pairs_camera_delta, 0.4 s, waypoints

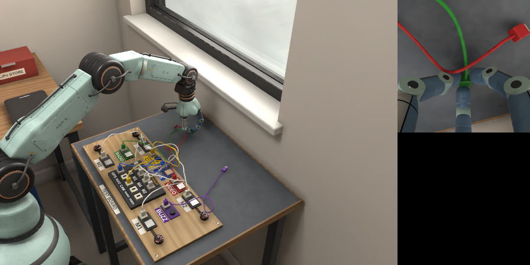R -33 -13 1488, 7 78 62, 36 -60 72, 13, tips 0 -12 146, 14 9 147, -13 7 146. Base. Camera 934, 0 -79 -61

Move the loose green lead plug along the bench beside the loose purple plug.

position x=+47 y=+27 z=-17 rotation rx=-0.1 ry=+5.8 rz=+4.7 grip=-13 thumb thumb_x=+0 thumb_y=+7 thumb_z=-3 index index_x=-11 index_y=-7 index_z=-5 middle middle_x=+8 middle_y=-4 middle_z=-4 | base forward=+0 left=+0 turn_left=+0.0
